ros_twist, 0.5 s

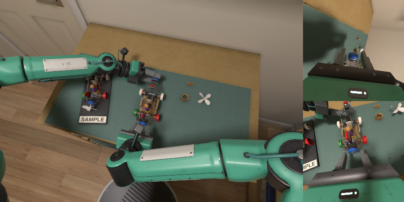R 396 188 72, 66 25 -71, 36 -93 0, 42. L 600 272 68, 48 -74 -47, 17 -44 88, 48. Base. Camera 306 61 700, 29 24 -93, 58 -82 -3

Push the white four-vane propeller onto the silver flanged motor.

right_twist: {linear: {x: -0.026, y: -0.013, z: 0.011}, angular: {x: 0.00, y: 0.00, z: -0.02}}
right_gripper: {position: 0.042}
left_twist: {linear: {x: 0.000, y: 0.000, z: 0.000}, angular: {x: 0.00, y: 0.00, z: 0.00}}
left_gripper: {position: 0.048}
cmd_vel: {linear: {x: 0.000, y: 0.000}, angular: {z: 0.000}}
